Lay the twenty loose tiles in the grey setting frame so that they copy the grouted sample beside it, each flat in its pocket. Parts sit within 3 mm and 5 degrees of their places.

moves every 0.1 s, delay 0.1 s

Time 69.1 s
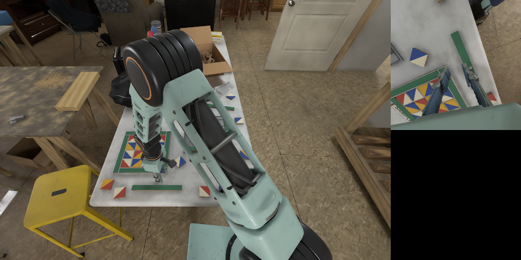C550 R460683330501600500488500401037e490534305

R488509487500491501500
R496504496500497501500
hold
hold
R502502497
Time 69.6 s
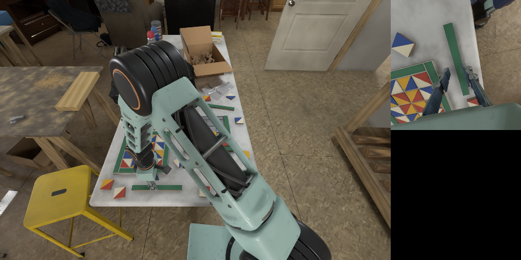C550 R455687325500600500501500400037e485537303

R504505494
R503508494
R502510496
R501508498
R500505500
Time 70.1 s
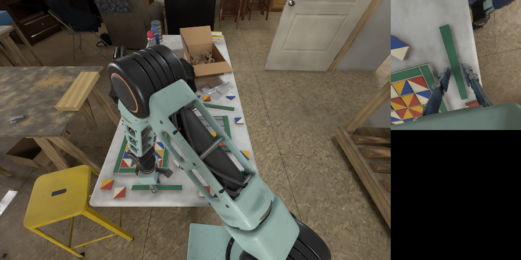C550 R457691323500600500500500400037e483539303

hold
hold
R500500500500500500482
hold
hold
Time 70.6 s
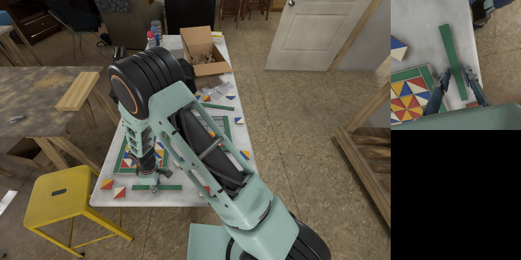C550 R456691323500600500500500400032e483540304

hold
hold
hold
R500492500500500500495
R501484501500501500500
R504476509500506500500e510483494
